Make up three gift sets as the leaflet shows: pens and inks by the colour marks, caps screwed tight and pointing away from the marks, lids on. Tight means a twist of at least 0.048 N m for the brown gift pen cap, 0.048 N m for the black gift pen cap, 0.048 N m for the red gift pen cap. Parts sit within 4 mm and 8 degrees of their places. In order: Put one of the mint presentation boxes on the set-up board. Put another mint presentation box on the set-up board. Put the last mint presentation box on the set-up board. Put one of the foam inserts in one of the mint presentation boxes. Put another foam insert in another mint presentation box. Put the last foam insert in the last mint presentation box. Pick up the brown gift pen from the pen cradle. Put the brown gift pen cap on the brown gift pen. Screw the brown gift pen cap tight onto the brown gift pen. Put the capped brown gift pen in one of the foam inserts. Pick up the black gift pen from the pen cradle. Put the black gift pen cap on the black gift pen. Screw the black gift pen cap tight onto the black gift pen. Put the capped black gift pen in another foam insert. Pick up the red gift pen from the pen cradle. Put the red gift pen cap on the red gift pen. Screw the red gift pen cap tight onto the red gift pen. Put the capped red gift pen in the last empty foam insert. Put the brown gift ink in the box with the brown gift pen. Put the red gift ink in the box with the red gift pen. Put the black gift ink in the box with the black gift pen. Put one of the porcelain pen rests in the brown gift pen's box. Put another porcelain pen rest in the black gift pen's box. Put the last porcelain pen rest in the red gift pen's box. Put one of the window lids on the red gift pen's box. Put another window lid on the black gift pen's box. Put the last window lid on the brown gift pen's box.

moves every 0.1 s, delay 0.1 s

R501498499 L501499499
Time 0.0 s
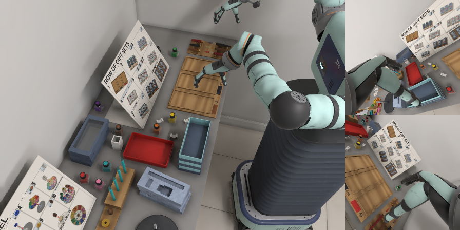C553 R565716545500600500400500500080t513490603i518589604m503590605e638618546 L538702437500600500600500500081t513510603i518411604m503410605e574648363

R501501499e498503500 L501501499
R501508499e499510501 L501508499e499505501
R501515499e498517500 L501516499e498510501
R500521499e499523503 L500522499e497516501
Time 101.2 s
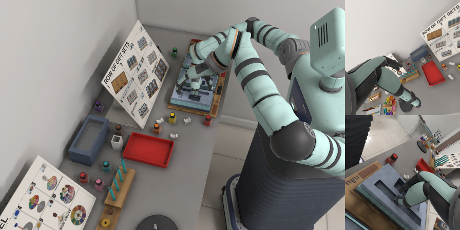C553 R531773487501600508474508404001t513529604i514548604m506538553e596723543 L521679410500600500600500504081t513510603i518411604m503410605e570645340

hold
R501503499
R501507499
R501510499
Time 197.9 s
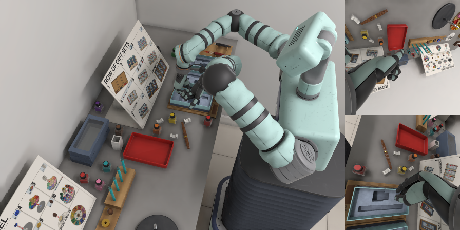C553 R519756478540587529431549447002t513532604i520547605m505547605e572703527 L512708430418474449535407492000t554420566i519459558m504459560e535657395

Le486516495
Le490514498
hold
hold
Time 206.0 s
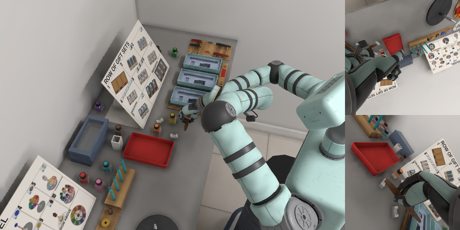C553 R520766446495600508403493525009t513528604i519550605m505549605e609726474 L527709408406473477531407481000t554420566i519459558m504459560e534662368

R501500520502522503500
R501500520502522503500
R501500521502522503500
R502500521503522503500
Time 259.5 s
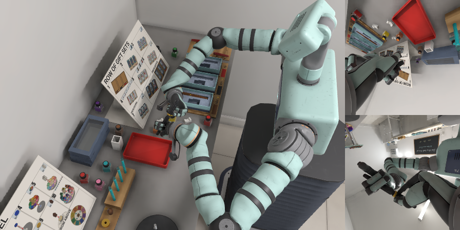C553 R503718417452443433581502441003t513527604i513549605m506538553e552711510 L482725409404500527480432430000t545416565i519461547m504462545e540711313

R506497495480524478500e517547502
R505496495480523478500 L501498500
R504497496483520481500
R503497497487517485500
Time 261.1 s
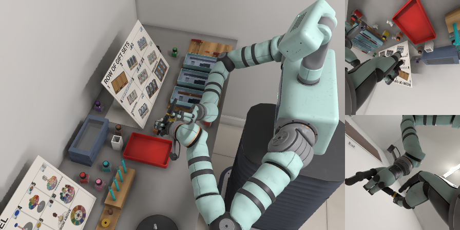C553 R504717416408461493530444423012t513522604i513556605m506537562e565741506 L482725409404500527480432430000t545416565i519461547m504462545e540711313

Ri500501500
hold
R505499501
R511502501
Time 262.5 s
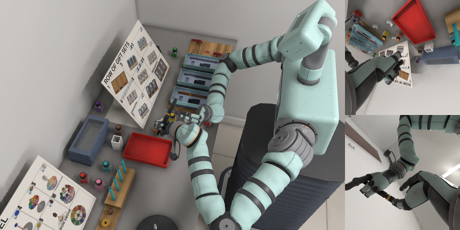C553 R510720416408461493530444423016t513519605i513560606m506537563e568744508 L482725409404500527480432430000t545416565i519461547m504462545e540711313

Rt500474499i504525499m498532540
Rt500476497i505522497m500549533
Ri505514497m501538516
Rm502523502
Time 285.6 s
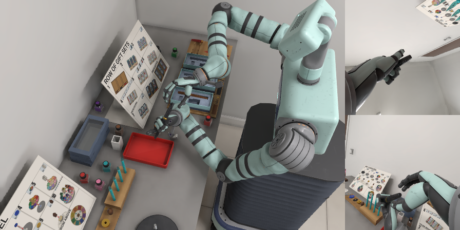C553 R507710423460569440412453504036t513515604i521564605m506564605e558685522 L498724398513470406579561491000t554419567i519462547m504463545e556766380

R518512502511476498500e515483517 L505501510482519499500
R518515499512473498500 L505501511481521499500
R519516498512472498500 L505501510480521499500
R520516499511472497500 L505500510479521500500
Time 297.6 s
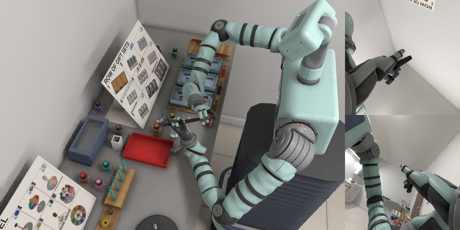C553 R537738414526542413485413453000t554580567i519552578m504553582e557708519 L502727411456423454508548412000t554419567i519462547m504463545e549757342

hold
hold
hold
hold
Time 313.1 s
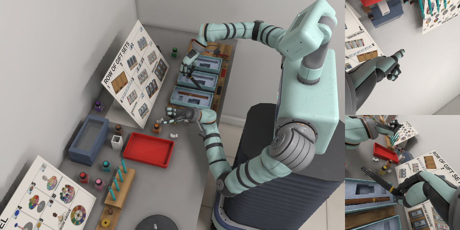C553 R522754500498599489419492442009t513528604i520549606m506550605e604731549 L503728428471411465595478479000t554420567i519459557m504459560e556767371

R506515523507479493500
R507516523507478494500
R507515523508478495500
R506515522508479496500
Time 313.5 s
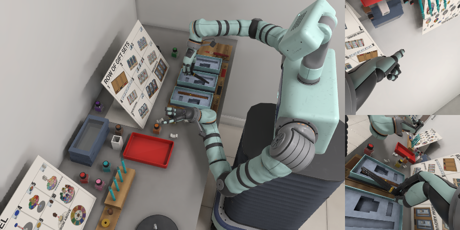C553 R525761511509600500443505418009t513528604i520549606m506550605e602729549 L503728428471411465595478479000t554420567i519459557m504459560e556766371

R506514521508479496500
R506513520508481496500
R505510515507486498500
R504505509505490499500
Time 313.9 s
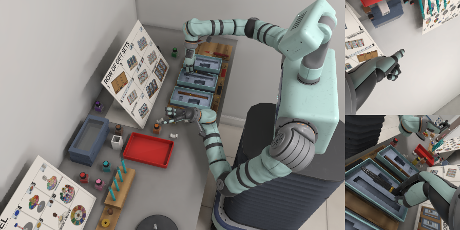C553 R527768521513598514470517406009t513528604i520549606m506550605e598727548 L503728428471411465595478479000t554420567i519459557m504459560e556766371

R503501504
hold
hold
hold
hold
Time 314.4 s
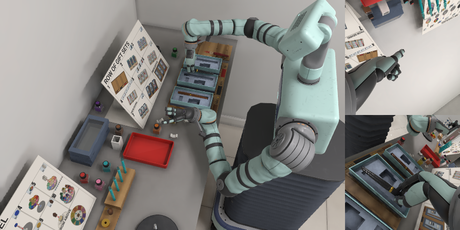C553 R528769523512598518476520405009t513528604i520549606m506550605e597727548 L503728428471411465595478479000t554420567i519459557m504459560e556766371

hold
R500499499
hold
Rt504515495m499495498
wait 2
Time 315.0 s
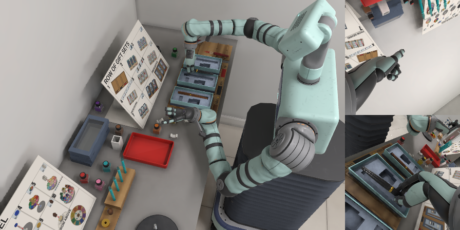C553 R528769524512598518476520405009t513528604i520549606m506550605e597727548 L503728428471411465595478479000t554420567i519459557m504459560e556766371

R501498498
R501499498501502500500
R501501498501504501500
R501503498500504501500
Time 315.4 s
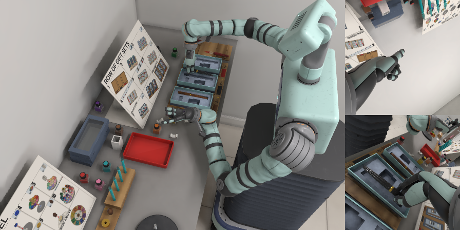C553 R528770523512598518474521406009t514527604i520549606m505549605e597727548 L503728428471411465595478479000t554420567i519459557m504459560e556766371

R501506499500502501500
R500508499
R501509499500501500500
R501508499t501515495i498490496
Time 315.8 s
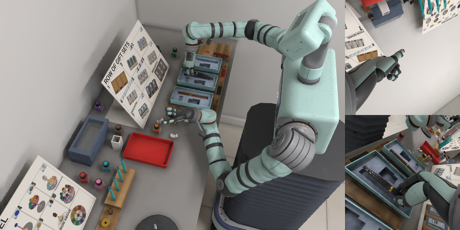C553 R528774523512598518470521407009t514527604i520549606m505549605e598730547 L503728428471411465595478479000t554420567i519459557m504459560e556766371

R501504498
R501501498t501511497i499493498m500497499
R500500499t501504499i500498499m500499499
Rt501499500i500501500m500501500
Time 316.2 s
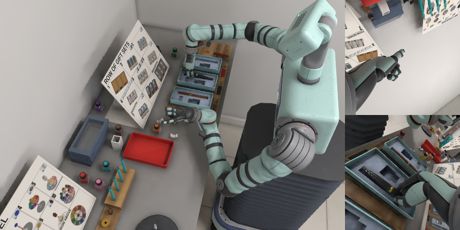C553 R528776523512598518470521407009t513527604i521550606m505550605e599731547 L503728428471411465595478479000t554420567i519459557m504459560e556766371

R501498499t501499500i499501500m500501500
Rt501498500i499502500m500502500
Rt500498500i500502500m500502500
Rt500496500i500504500m500504500
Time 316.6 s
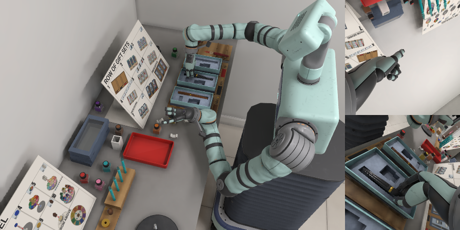C553 R528776523512598518470521407014t514525605i520552606m505552605e599731547 L503728428471411465595478479000t554420567i519459557m504459560e556766371

Rt500498500i500504500m500502500
Ri500504499m500502500
Rt499500500
hold
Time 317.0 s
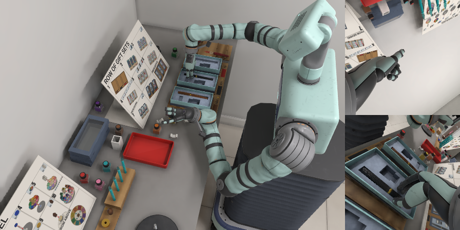C553 R528776523512598518470521407019t514523605i520556605m505554605e599731547 L503728428471411465595478479000t554420567i519459557m504459560e556766371

hold
hold
R501496499 L501491499
R501491499 L501483499
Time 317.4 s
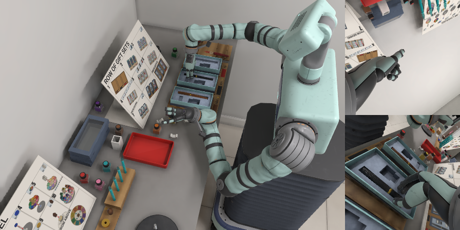C553 R528776523512598518470521407020t513523605i520557605m505555605e599731547 L503727428471411465595478479000t554420567i519459557m504459560e556766371

R501482498i500499500 L501474499
R501473495500502500500e498491504 L501468499
R503465490500506501500 L501472498
R505459483499511501500m500501500 L501481498
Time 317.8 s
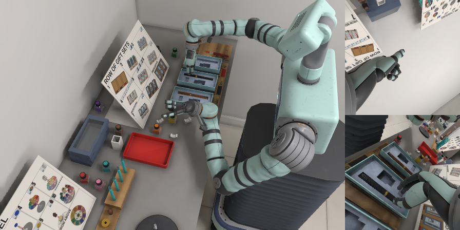C553 R528767522512598518468521408020t513523605i520556605m505555605e598728548 L503716428471411465595477479000t554420567i519459557m504459560e553765372

R507457474498516502500 L501489499
R508458468497520502500 L501496499500500501500
R509459466496522503500
R509461466497522503500
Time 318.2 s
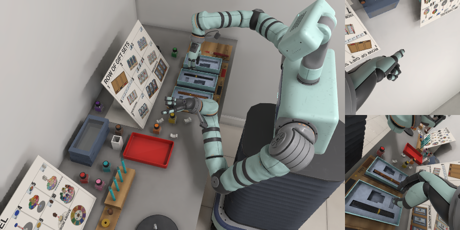C553 R531749510513598512444517419020t513523605i520556605m505556605e601719552 L503713428472411465595478479000t554420567i519459557m504459560e551763372

R509462465497523503500e498481503
R509464465497523503500e494481501
R509465465498522503500e488477499
R509465465498522503500e483473497
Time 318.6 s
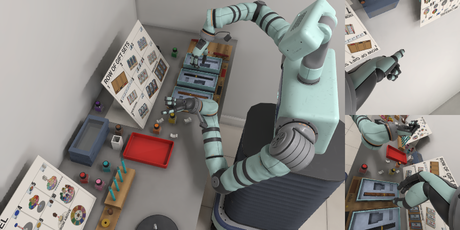C553 R534733495511599505419511442020t513523605i520556605m505556605e601709554 L503713428472411465595478479000t554420567i519459557m504459560e551763372

R509466465498522504500e478471493
R509467465499522504500e474466490
R509467465499522504500e469463484
R510469465499522503500
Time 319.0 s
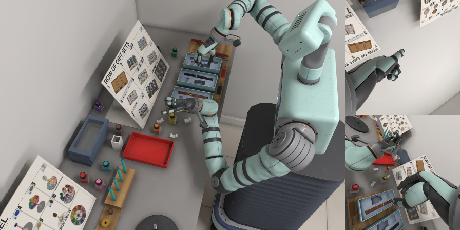C553 R538719480505600501404506472020t513523605i520556605m505556605e591695551 L503713428472411465595478479000t554420567i519459557m504459560e551763372

R509472466500522503500
R508475469500520503500
R507481476500515503500
R505487485500509502500 L501498499
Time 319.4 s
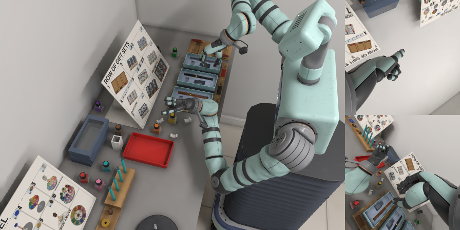C553 R541708467501600501400501503020t513523605i520556605m505556605e578675540 L503713428472411465595478479000t554420567i519459557m504459560e551763372

R503493493500504501500
R501497498
R501498500499500500500
hold
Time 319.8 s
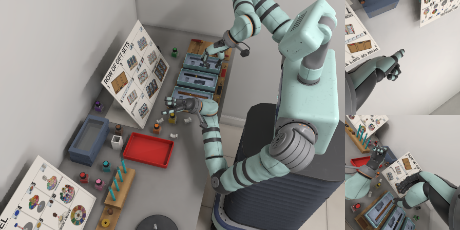C553 R541706464499600501400499509020t513523605i520556605m505556605e576668535 L503713428472411465595478479000t554420567i519459557m504459560e551763372

R501499499
Rt500497500i500505501m500497498
Rt500487502i498516502m499487489
Rt500475501i497524501m499483475
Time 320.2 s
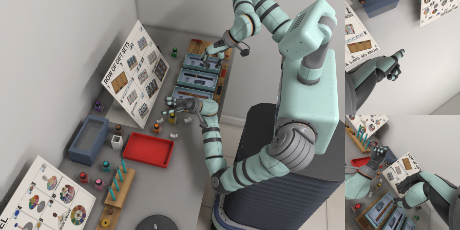C553 R541706464500600500400500509022t513522605i520558606m505554604e576668536 L503713428472411465595478479000t554420567i519459557m504459560e551763372

Rt500473499i494526498m500485465
Rt500478497i495519497m501493470
Ri496510497m501498485
Rm500499495
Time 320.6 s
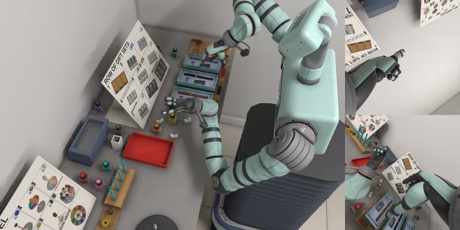C553 R541706464500600500400500509056t513493604i515587605m505536567e576668536 L503713428472411465595478479000t554420567i519459557m504459560e551763372

Rm500500497
B500499500
B500490500
B500476500
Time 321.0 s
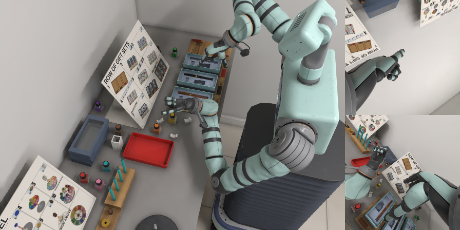C553 R541706464500600500400500509060t513490603i513589604m505536563e576668536 L503713428472411464595478479000t554420567i519459557m504459560e551763372

B499464500
B499460500
B499466500
B500480500
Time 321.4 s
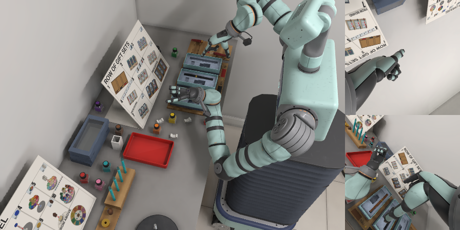C553 R547706483499600499400499509060t513489603i513589604m505536562e581668552 L509712447472410465595478479000t554420567i519459557m504459560e556763389

hold
hold
hold
hold
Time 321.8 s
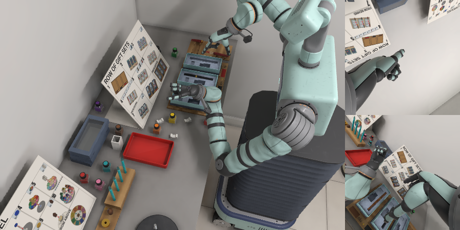C553 R546706480500600501400500509060t513489603i513589604m505536562e580668553 L508713444472411464595478479000t554420567i519459557m504459560e556763390

hold
hold
hold
hold
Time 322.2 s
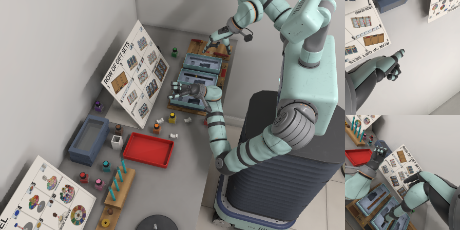C553 R547706483499600500400499509060t513489603i513589604m505536562e581668554 L509713447472411465595478479000t554420567i519459557m504459560e556763390

hold
R501499499t500503501i500499500
R503503505501503500500t500510501i499494501
R504508511502507500500t500516501i499489501
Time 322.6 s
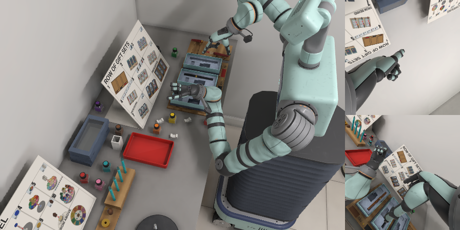C553 R547707483500600501401500511055t513493604i513585605m505536562e581668554 L508713446472411465595478479000t554420567i519459557m504459560e556763390

R505515519504513499500i500488500
R507521526505517498500t500511500i500492499
R507525532506520498500t500511500i500492499
R507528535507521497500t500514500i500489500
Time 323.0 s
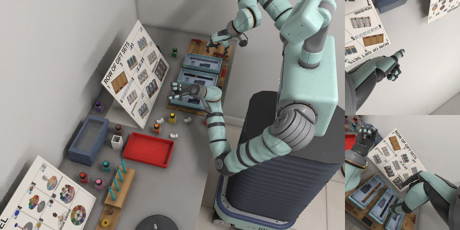C553 R549715492502600506405500530035t513507605i513574605m505536562e584667555 L508713446472411465595478479000t554420567i519459557m504459560e556763390

R507529536507522497500t500512500i500487500e502510506
R507529536507522496500t500505500e499519508
R508530537507522495500t500502499
R508530537507522495500t500499500e505503506
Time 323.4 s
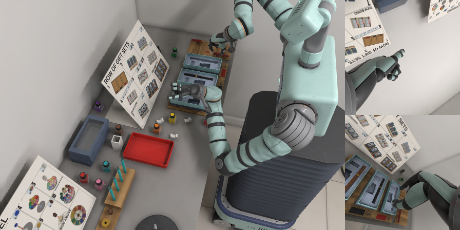C553 R552728509511598513420501560017t513519605i513561605m505536562e586670559 L508713446472411465595478479000t554420567i519459557m504459560e556763390

R507530536506522495500t500501500i500498500e504498502
R507529536506522495500t501506499i501493499m500500499e503501503
R507529537505521495500t500501500i500499500m500501500e504509506
R506530538504521494500t500505499i500495499m500500499
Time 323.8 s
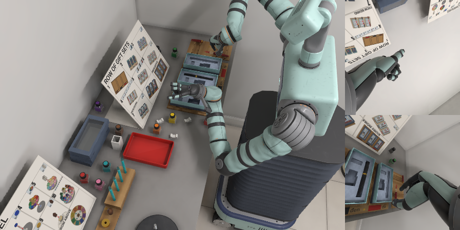C553 R556744528525596515447501585012t513522604i513556605m505536562e589673562 L508713446472411465595478479000t554420567i519459557m504459560e556763390

R506530538504522493500t499499501i499501501m500500501
R507529538504522493500t500504499i500496499m500499500
R507529538503521494500t500498500i500502500m500500501
R507530538502521494500t500499500
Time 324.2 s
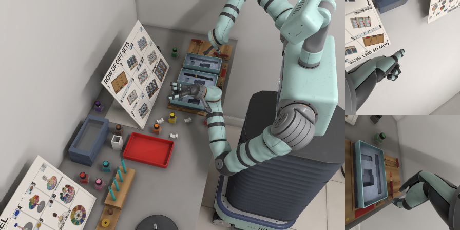C553 R559757545540591508478501598009t513523604i513555605m505536562e591680565 L508713446472411465595478479000t554420567i519459557m504459560e556763390

R507530538501522493500
R507529538501522493500
R506528537500520494500
R506526534500518495500
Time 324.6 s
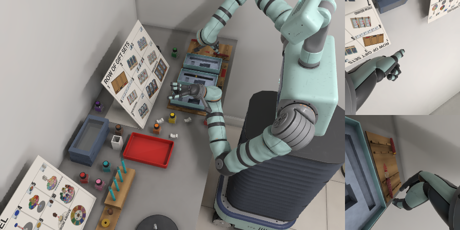C553 R562769559549587496507501600013t513521604i513558605m505536563e592686566 L508713446472411465595478479000t554420567i519459557m504459560e556763390

R505519525500514496500
R504512515500509497500
R502505506500504499500
hold
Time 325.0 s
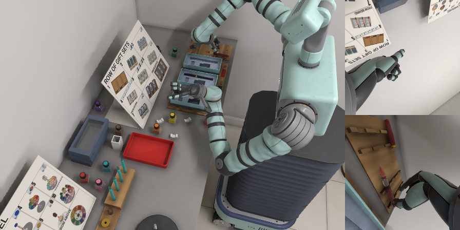C553 R564777569553584486526500597013t513521604i513558605m505536563e591692567 L508713446472411465595478479000t554420567i519459557m504459560e556763390

hold
R501498499
hold
hold
R499501499
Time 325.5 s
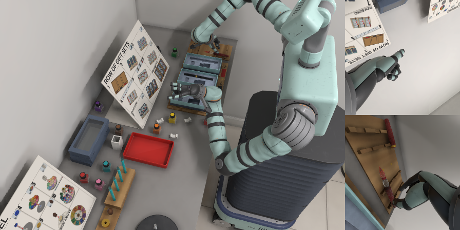C553 R564777569553584486526500597013t513521604i513558605m505536563e591693567 L508713446472411465595478479000t554420567i519459557m504459560e556763390

R498505499
R498509498
R499511498
R500509499501500500500
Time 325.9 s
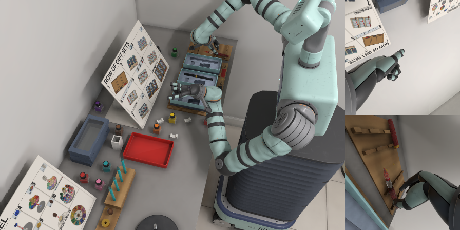C553 R563781569553584485526500597013t513521604i513558605m505536563e589696566 L508713446472411465595478479000t554420567i519459557m504459560e556763390

R500505499
R501501499
hold
hold
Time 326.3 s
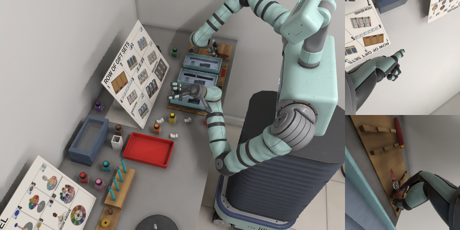C553 R563784569553584486526500597013t513521604i513558605m505536563e589697566 L508713446472411465595478479000t554420567i519459557m504459560e556763390

Rt500502500i500499500
Rt500505500i500497500
hold
Rt500504500i500497500
Rt500504500i500497500
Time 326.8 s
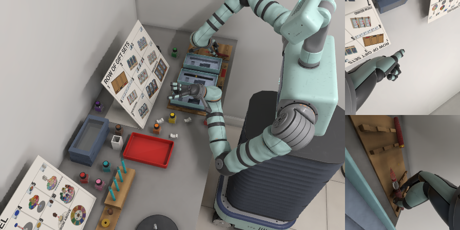C553 R563784569553584486526500597008t513525604i513556605m505536563e589697566 L508713446472411465595478479000t554420567i519459557m504459560e556763390

hold
Rt500503500i500497500
Rt500504500i500497500
Rt500501500i500499500
Rt501506498i501495498m500500498
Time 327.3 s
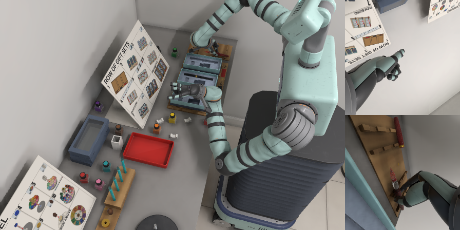C553 R563783569553584486526500597003t513529605i513553605m505536563e589697566 L508713446472411465595478479000t554420567i519459557m504459560e556763390

Rt501510496i501490496m500500497
Rt501512495i501489496
Rt501511496m500500497
Ri502490497m500500497
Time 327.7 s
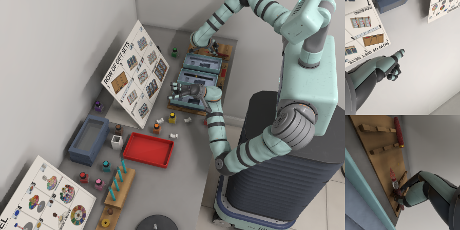C553 R563784569553584486526500597002t513530604i513552604m505537560e589697566 L508713446472411465595478479000t554420567i519459557m504459560e556763390

hold
Rm500500497
hold
hold
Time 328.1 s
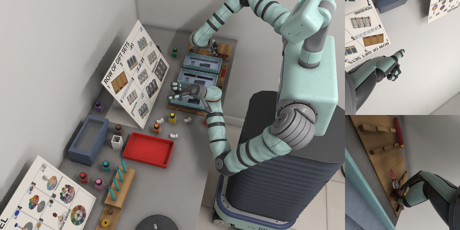C553 R563784569553584486526500597002t513530604i514552605m505537557e589697566 L508713446472411465595478479000t554420567i519459557m504459560e556763390

R500495499m500500498
R500490499
R501482499
R501473498500500501500m500501498 Li500498505m500498505
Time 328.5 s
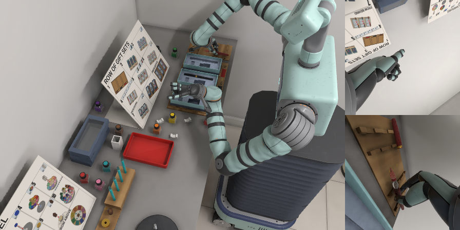C553 R563780569553584486526500597002t513530604i514552605m505537554e590694566 L508713446472411465595478479000t554420567i519459557m504459560e556763390

R499465498499499502500 L501498499
R495462496499498503500e512480504 L500498499499501500500i500498505m500498505
R486467492498494507500 L498497500498503499500i500494512m500495511
R476475488497490513500 L495495501497505499500i500491515m500490517
